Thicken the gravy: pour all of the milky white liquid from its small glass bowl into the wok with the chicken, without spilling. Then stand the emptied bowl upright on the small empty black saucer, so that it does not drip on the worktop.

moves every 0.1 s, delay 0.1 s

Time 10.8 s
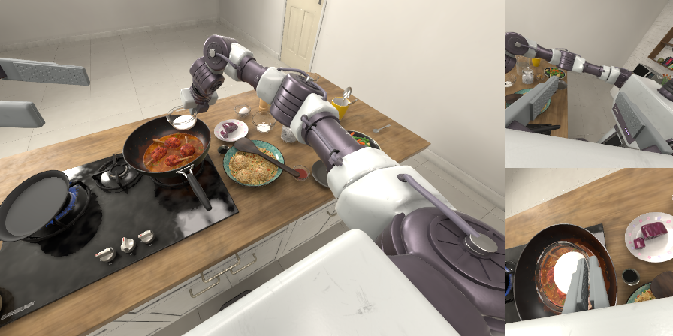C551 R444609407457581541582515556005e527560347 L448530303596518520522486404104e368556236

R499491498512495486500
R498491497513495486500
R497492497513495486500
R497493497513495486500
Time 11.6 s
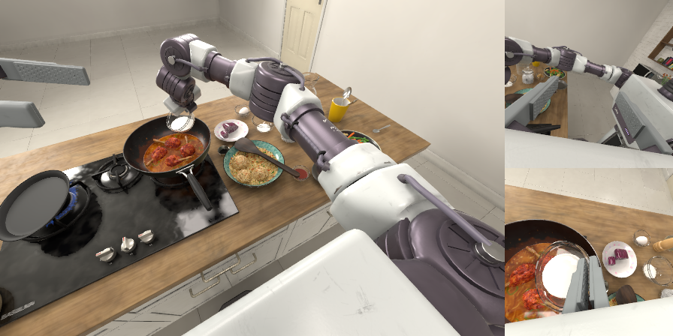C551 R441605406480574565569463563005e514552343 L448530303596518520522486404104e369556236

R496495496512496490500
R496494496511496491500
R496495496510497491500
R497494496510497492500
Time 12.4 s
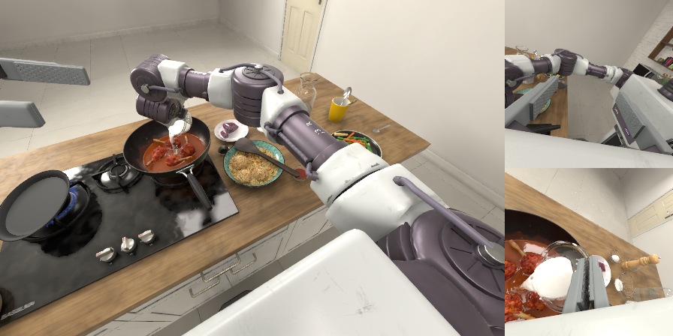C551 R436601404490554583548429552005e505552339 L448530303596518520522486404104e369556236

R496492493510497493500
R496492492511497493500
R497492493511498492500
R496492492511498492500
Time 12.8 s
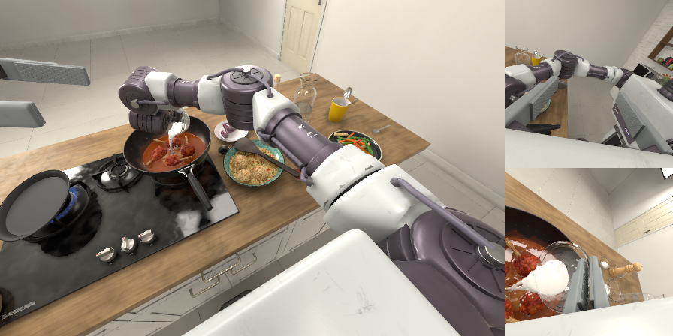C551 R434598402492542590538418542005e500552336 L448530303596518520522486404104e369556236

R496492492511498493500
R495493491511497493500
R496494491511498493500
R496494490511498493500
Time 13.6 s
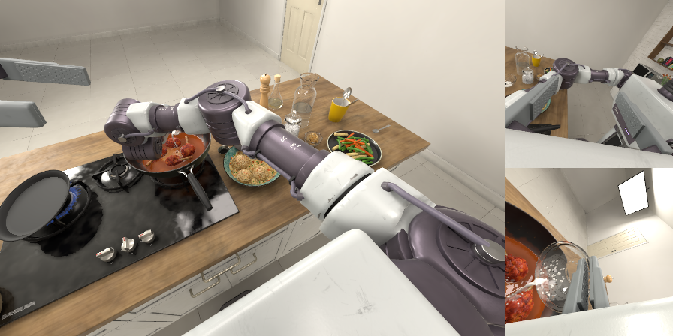C551 R428594396492514599517403515005e491556330 L448530303596518520522486404104e369556237

R497496490511498493500e497511497
R498497490510498494500
R499497492508499496500
R500498494506499497500
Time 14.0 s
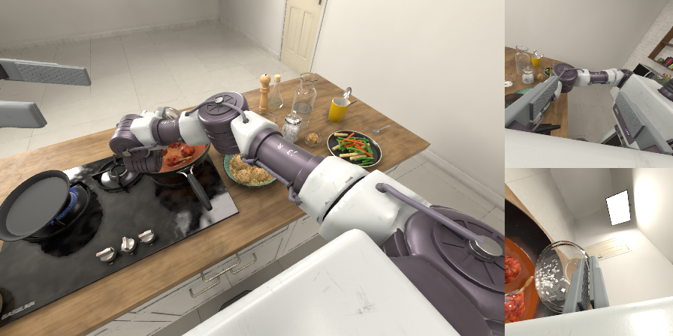C551 R426593392490500600508400501005e490561329 L448530303596518520522486404104e369556236

R501498496
R501498497501500499500
hold
R503499498501500500500
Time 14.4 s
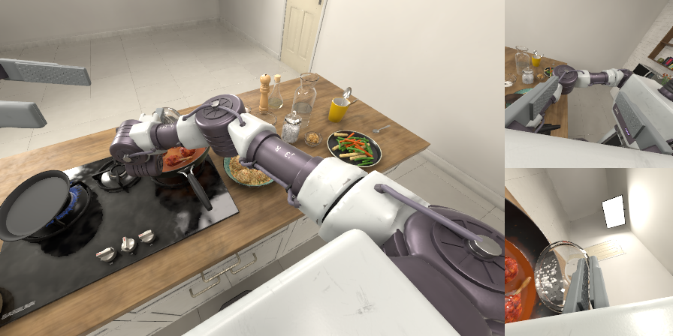C551 R425593391490496599506400497005e489562328 L448530303596518520522486404104e369556236

hold
hold
hold
hold
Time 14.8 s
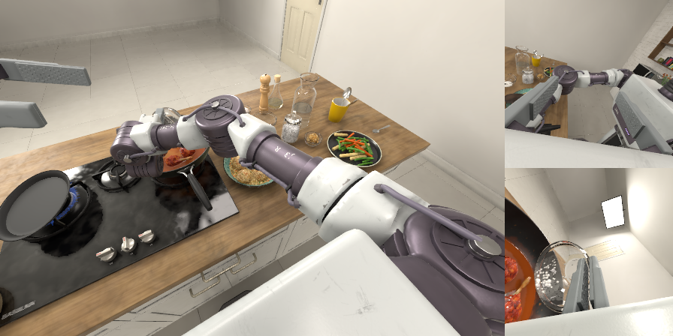C551 R426593391490496599506400496005e489563328 L448530303596518520522486404104e369556236

hold
hold
hold
hold
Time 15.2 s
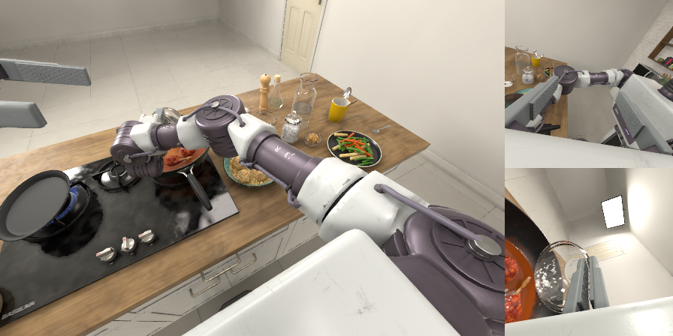C551 R426593391490496599506400496005e489563328 L448530303596518520522486404104e369556236

R503498499
hold
hold
hold
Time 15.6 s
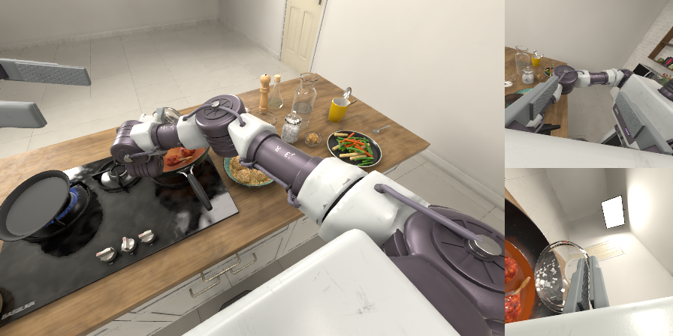C551 R426593391490496599506400496005e489562328 L448530303596518520522486404104e369556236

hold
hold
hold
hold
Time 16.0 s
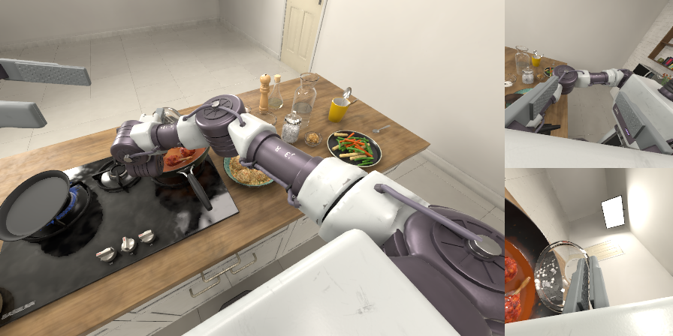C551 R426593391490496599506400496005e489562328 L448530303596518520522486404104e369556236

hold
hold
hold
hold
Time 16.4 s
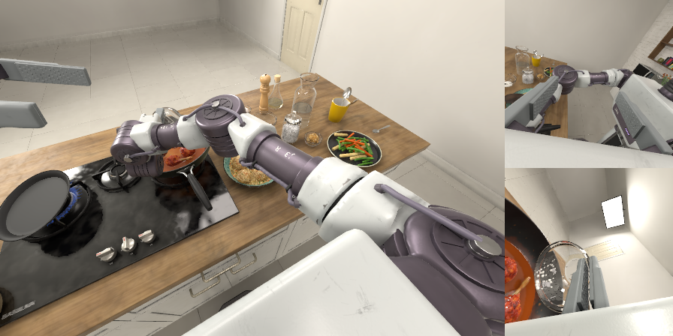C551 R426593391490496599506400496005e489562328 L448530303596518520522486404104e369556236

hold
hold
hold
hold
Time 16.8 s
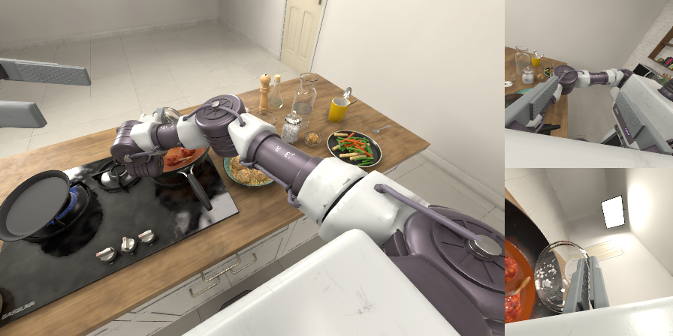C551 R426593391490496599506400496005e489562328 L448530303596518520522486404104e369556236

hold
hold
hold
hold
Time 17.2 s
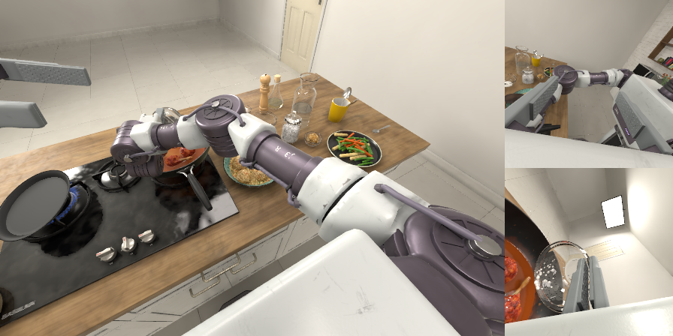C551 R426593391490496599506400496005e489562328 L448530303596518520522486404104e369556236

hold
hold
hold
hold
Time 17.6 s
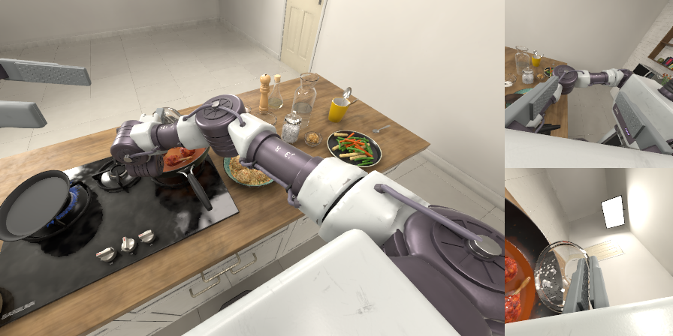C551 R426593391490496599506400496005e489562328 L448530303596518520522486404104e369556236

hold
hold
hold
hold
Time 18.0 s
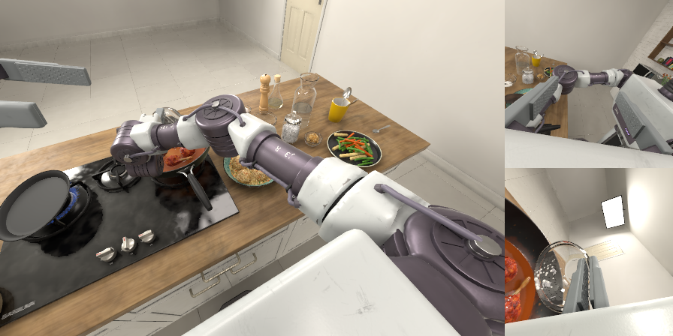C551 R426593391490496599506400496005e489562328 L448530303596518520522486404104e369556236

hold
hold
hold
hold
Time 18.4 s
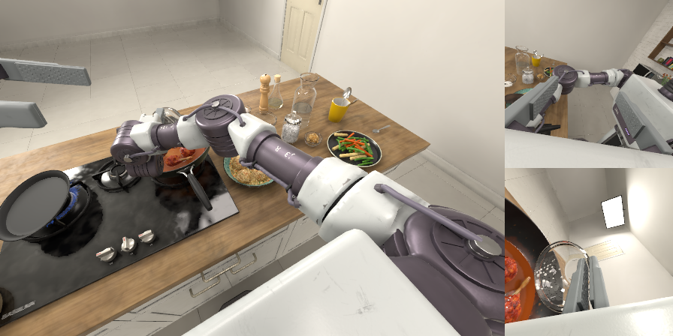C551 R426593391490496599506400496005e489562328 L448530303596518520522486404104e369556236

hold
hold
hold
hold
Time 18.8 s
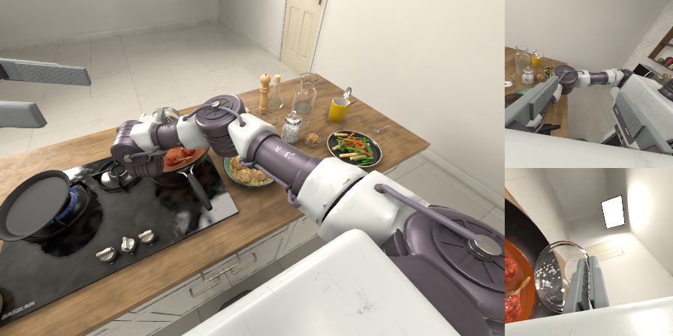C551 R426593391490496599506400496005e489562328 L448530303596518520522486404104e369556236

hold
hold
hold
hold
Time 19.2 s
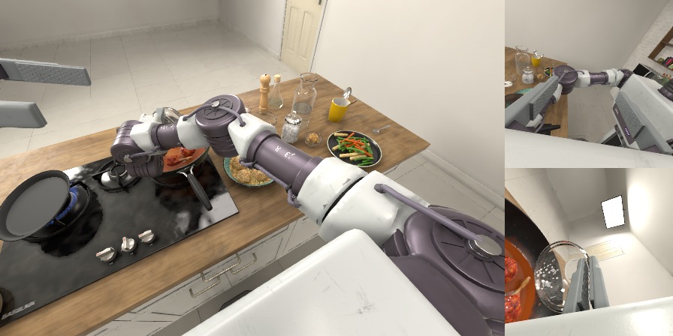C551 R426593391490496599506400496005e489562328 L448530303596518520522486404104e369556236

hold
hold
hold
hold
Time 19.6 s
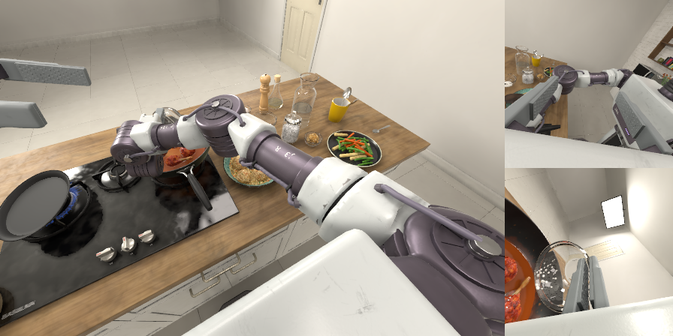C551 R426593391490496599506400496005e489562328 L448530303596518520522486404104e369556236

hold
hold
hold
hold
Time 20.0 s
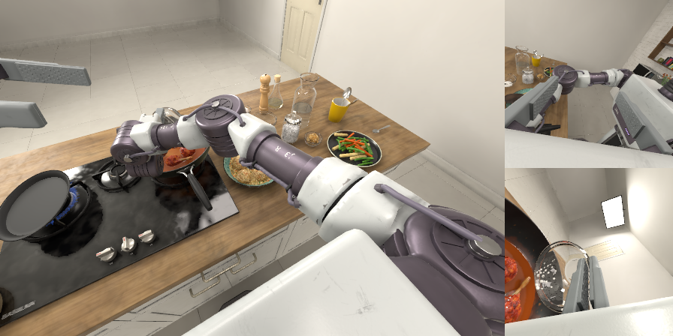C551 R426593391490496599506400496005e489562328 L448530303596518520522486404104e369556236

hold
hold
hold
hold
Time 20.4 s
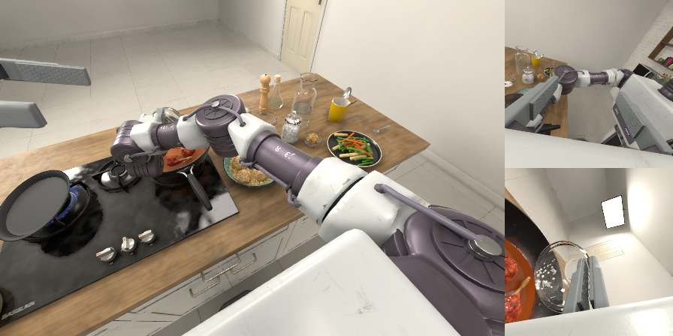C551 R426593391490496599506400496005e489562328 L448530303596518520522486404104e369556236

hold
hold
hold
R504498500498500501500
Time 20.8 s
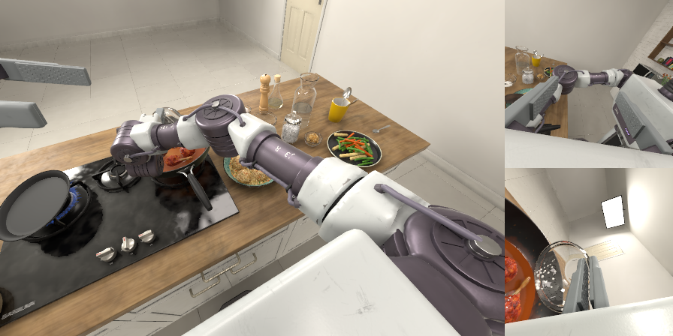C551 R426593391490496599506400496005e489562328 L448530303596518520522486404104e369556236

R505499502496501502500
R507499505492501505500
R509501508488502507500
R511502512484503510500
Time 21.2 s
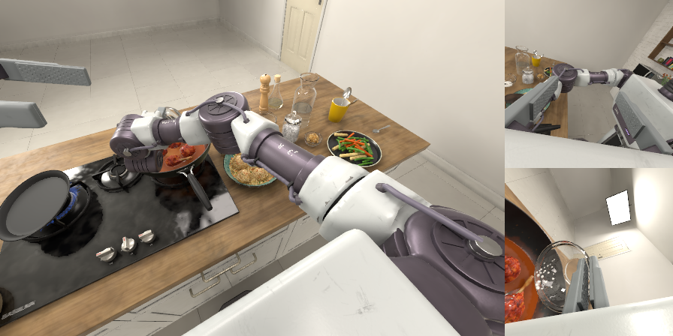C551 R427593393491503600511401504005e491562329 L448530303596518520522486404104e369556236

R512504513482503511500
R513504512482503512500
R513506511482504512500
R512508510482504512500
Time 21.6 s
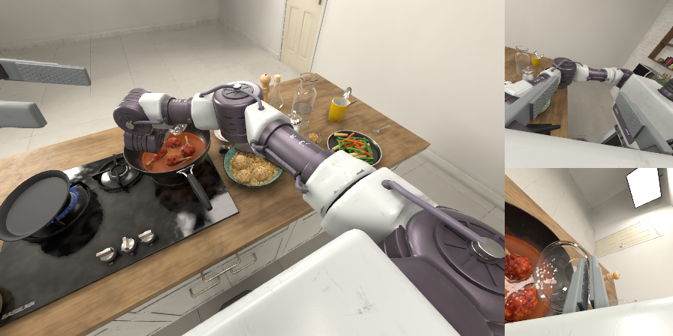C551 R431596399493527596526408528005e496558334 L448530303596518520522486404104e369556236

R512509510483504513500
R512509509483504513500
R513509508483504513500
R513509507483504513500
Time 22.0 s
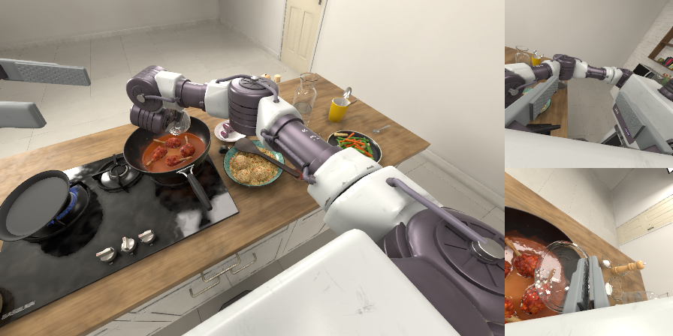C551 R435600403492549587544423547005e503557338 L448530303596518520522486404104e369556236

R513508506483505514500
R513506505483505514500
R515505505484505514500
R520505505484505514500
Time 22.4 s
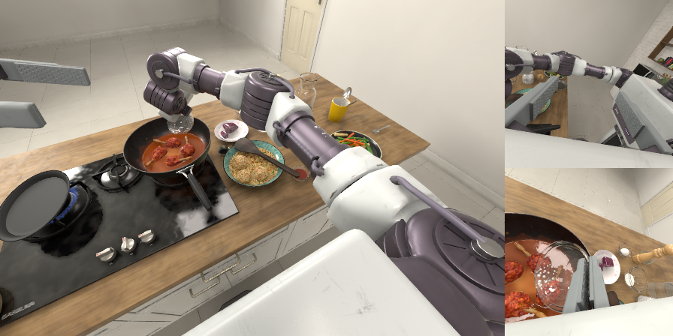C551 R440603406486566574560447559005e509556341 L448530303596518520522486404104e369556236

R525504505484506515500
R530504505485506515500
R532505505486506515500
R536506504486507516500
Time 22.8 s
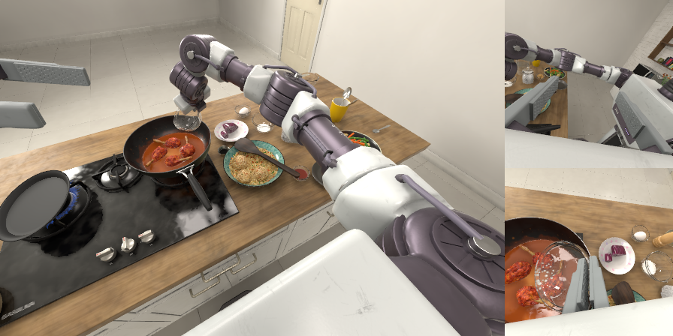C551 R449606408477577560573474563005e521558345 L448530303596518520522486404104e369556236

R540506503486508516500
R547508503487510515500
R552509502488511515500
R557510501490513514500e556513498
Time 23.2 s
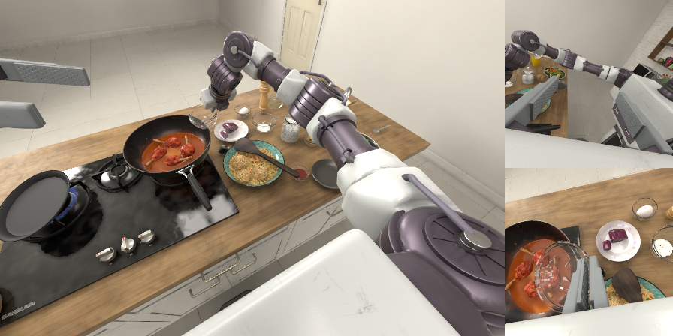C551 R466609410466581548584502555005e539563348 L448530303596518520522486404104e368556236

R562510499492514512500e560511494
R565509497495514509500e561506490
R566509495497514507500e559505486
R566507494498515504500
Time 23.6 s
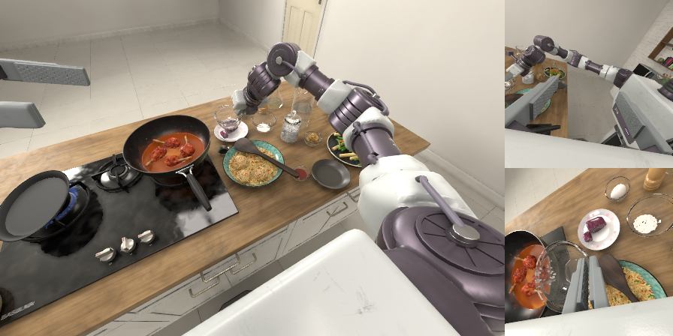C551 R491613410463580548591521537005e564568346 L448530303596518520522486404104e368556236

R565507492498516502500
R565506490499517501500
R564507488500517500500
R565507484500518500500
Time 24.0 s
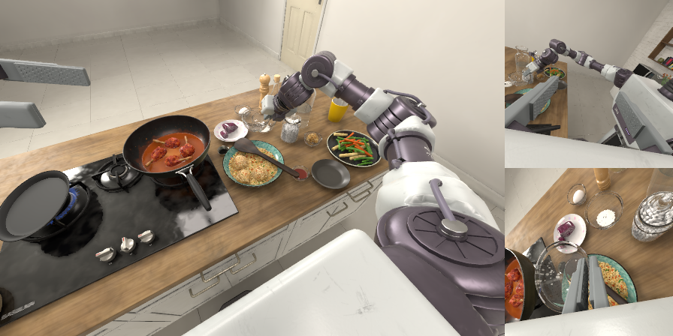C551 R517616407472579554596524514005e585569338 L448530303596518520522486404104e368556236

R565507481500519500500
R564507479500520500500
R562508476500521500500
R561510473499522500500
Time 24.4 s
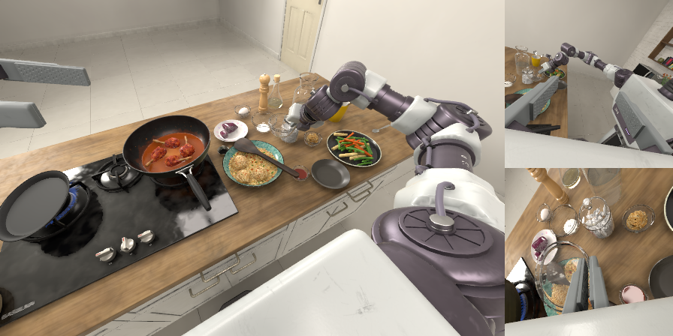C551 R543620400488579560596524488005e602566328 L448530303596518520522486404104e368556236

R561511470499522499500
R559513468499522499500
R556514465500522500500
R553517463500522500500
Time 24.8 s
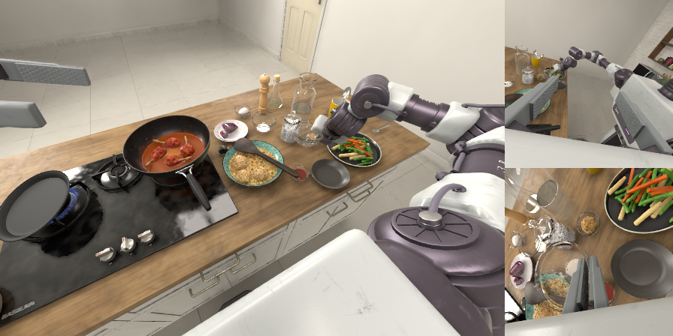C551 R568625388507579560588524459005e614561317 L448530303596518520522486404104e368556236

R550520461500521500500
R543525463500518500500
R535529468500514500500
R524530476500509500500
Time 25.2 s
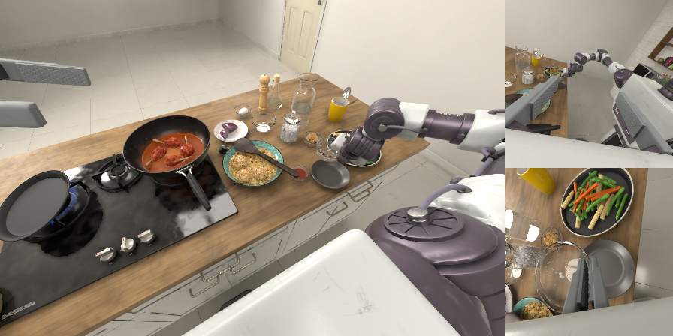C551 R587635374523579557573524436005e620554309 L448530303596518520522486404104e368556237

R514527485500505500500
R506520492
R502513496
R500505498
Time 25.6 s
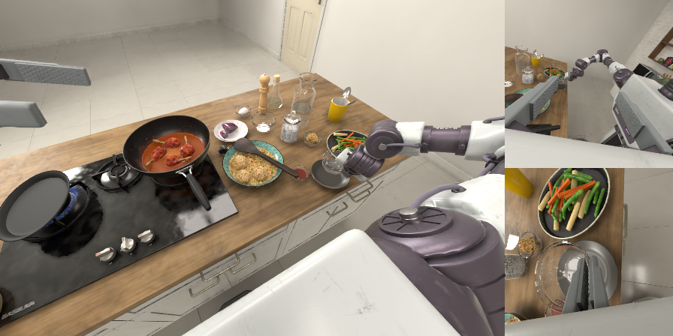C551 R593645369527579555569524431005e621554307 L448530303596518520522486404104e368556237

hold
hold
hold
hold
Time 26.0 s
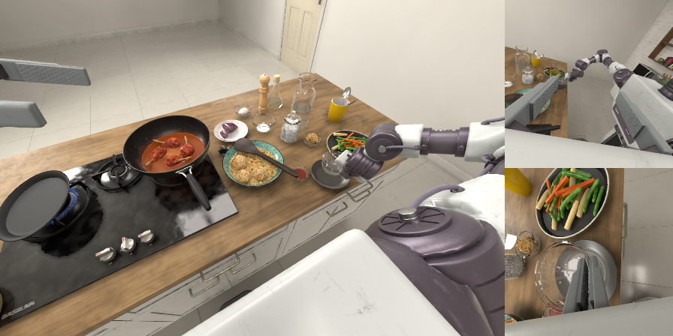C551 R593646369527579555569524432005e621554307 L448530303596518520522486404104e368556237

R499498499
R497499499
R496499499
hold
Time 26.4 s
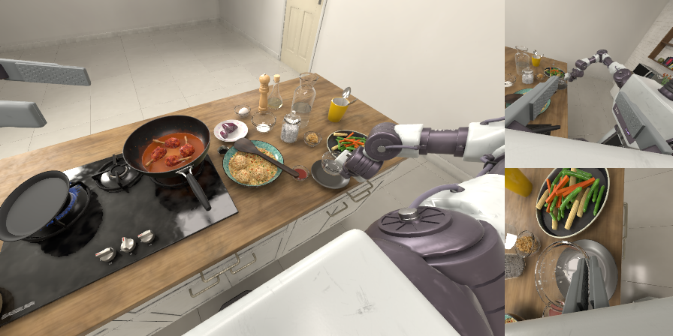C551 R592646369527579555569524432005e621554307 L448530303596518520522486404104e368556237

R499498499
hold
hold
hold
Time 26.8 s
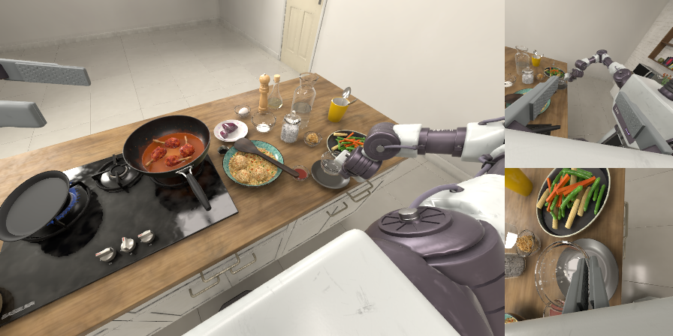C551 R592646369527579555569524432005e621555307 L448530303596518520522486404104e368556237

hold
hold
hold
hold
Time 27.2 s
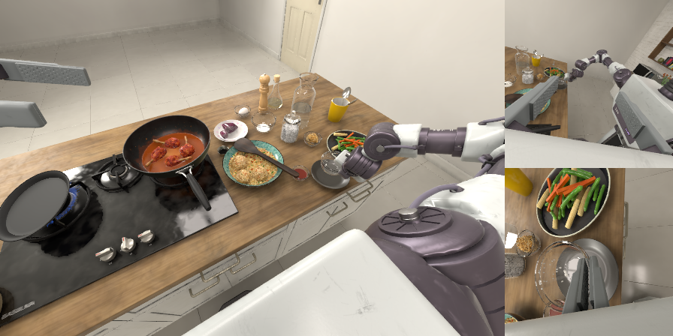C551 R592646369527579555569524432005e621555307 L448530303596518520522486404104e368556237

hold
hold
hold
hold
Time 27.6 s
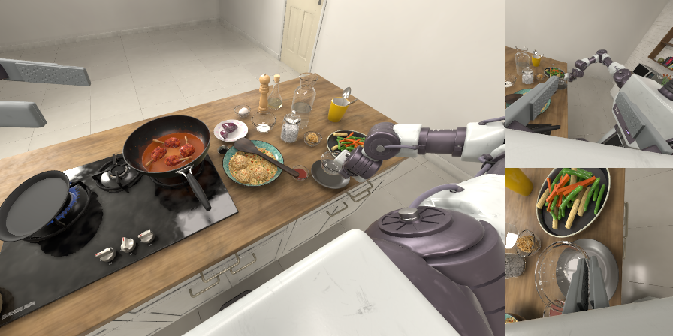C551 R592646369527579555569524432005e621555307 L448530303596518520522486404104e368556237

R500501498
R500503498
R500504498
R499504498
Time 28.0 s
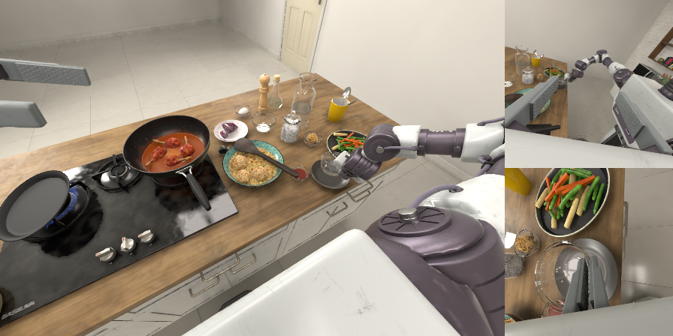C551 R592647369527579555569524432005e621555307 L448530303596518520522486404104e368556237

R500505497
R500505497
R500504498
R500504498500500501500
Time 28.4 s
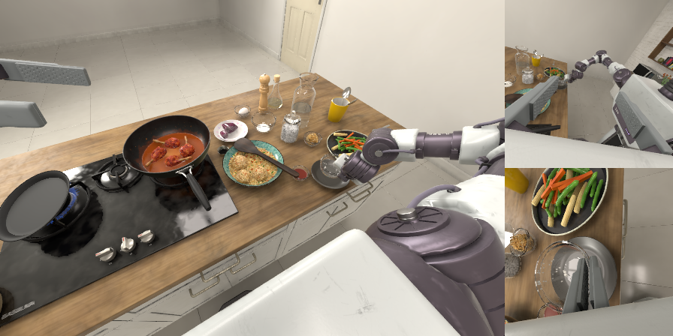C551 R592650368527579555569524432005e621556307 L448530303596518520522486404104e368556237

R500504498
R500504498
R499504498
R499504498
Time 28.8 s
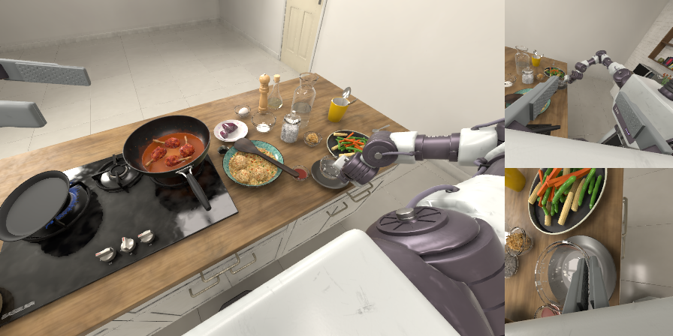C551 R592652368526580554569524431005e621556308 L448530303596518520522486404104e368556237

R499504498
R500504498
R500505499
R499505499
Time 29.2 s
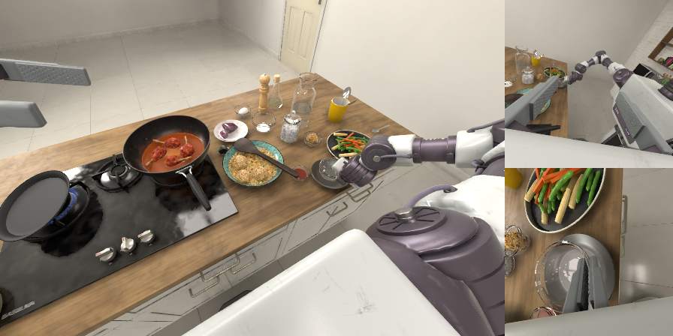C551 R592655368526580554569524431005e621557308 L448530303596518520522486404104e368556237

R500498498
hold
hold
hold
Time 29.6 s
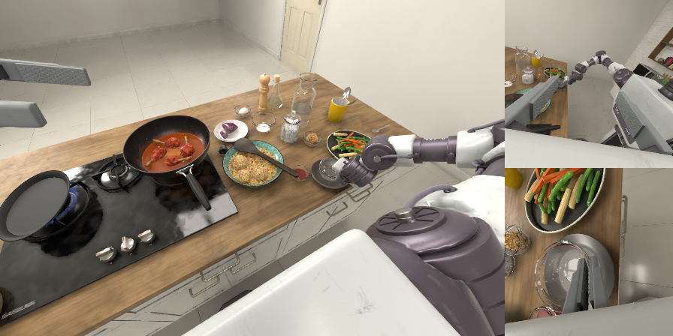C551 R592654368526580554569524432005e621557308 L448530303596518520522486404104e368556237

hold
hold
R499499499
hold
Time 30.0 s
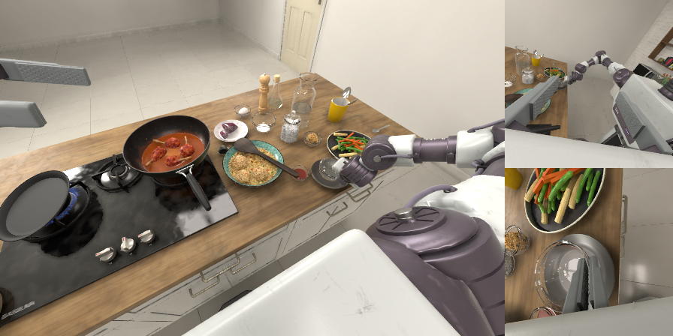C551 R592654368526580554569524431005e621557308 L448530303596518520522486404104e368556237

hold
hold
hold
hold
